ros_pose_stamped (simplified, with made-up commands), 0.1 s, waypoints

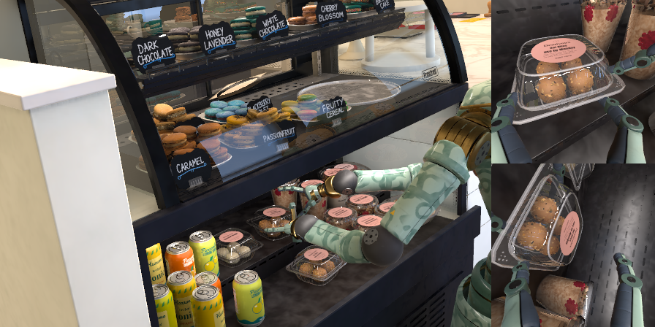R 571 200 671, 79 48 -38, 27 29 92, 83, tips 0 -53 95, 0 49 97. L 545 245 619, 83 -39 -40, -47 -87 -12, 78, tips 0 31 96, 0 -58 90. Camera -503 1288 1342, 71 -62 -33, -68 -72 -10
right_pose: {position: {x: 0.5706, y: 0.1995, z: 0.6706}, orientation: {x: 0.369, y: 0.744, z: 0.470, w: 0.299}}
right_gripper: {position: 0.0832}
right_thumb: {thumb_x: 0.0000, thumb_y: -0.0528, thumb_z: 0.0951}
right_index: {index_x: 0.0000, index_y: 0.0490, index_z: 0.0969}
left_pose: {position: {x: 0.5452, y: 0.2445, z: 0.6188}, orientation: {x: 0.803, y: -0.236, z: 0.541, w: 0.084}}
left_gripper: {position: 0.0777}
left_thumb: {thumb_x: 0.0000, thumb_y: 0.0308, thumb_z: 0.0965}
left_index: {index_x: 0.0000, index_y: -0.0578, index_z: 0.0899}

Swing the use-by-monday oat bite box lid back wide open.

right_pose: {position: {x: 0.5697, y: 0.2036, z: 0.6705}, orientation: {x: 0.373, y: 0.736, z: 0.486, w: 0.288}}
right_gripper: {position: 0.0761}
right_thumb: {thumb_x: 0.0000, thumb_y: -0.0428, thumb_z: 0.0991}
left_pose: {position: {x: 0.5453, y: 0.2406, z: 0.6180}, orientation: {x: 0.804, y: -0.234, z: 0.539, w: 0.089}}
left_gripper: {position: 0.0597}
left_thumb: {thumb_x: 0.0000, thumb_y: 0.0205, thumb_z: 0.0965}
left_index: {index_x: 0.0000, index_y: -0.0179, index_z: 0.0975}
